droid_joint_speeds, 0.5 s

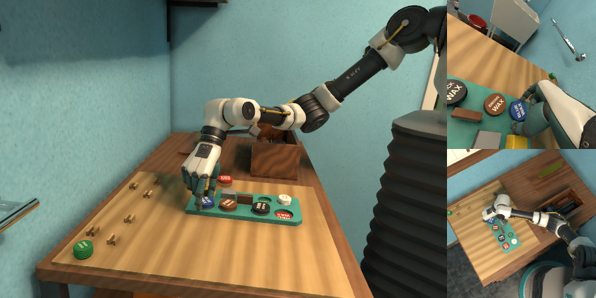R joints 14 39 87 53 -67 -24, 497 -429 35, 0 0 -100, 93 36 0, 31, tips 15 15 124, 15 77 125, 6 45 64, -10 42 57, -22 41 52. Torso joints 385. Base. Camera 952 58 395, -69 -65 -32, -70 71 5

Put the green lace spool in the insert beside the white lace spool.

[-0.03, 0.15, 0.12, 0.05, -0.01, 0.16, 0.68, 0.000, 0.000, 0.000, 0.000, 0.000, 0.000, 0.000, 0.000, 0.013, 0.000, -0.002, 0.010, 0.001, -0.002, 0.008, 0.000, 0.000, 0.000, 0.000]
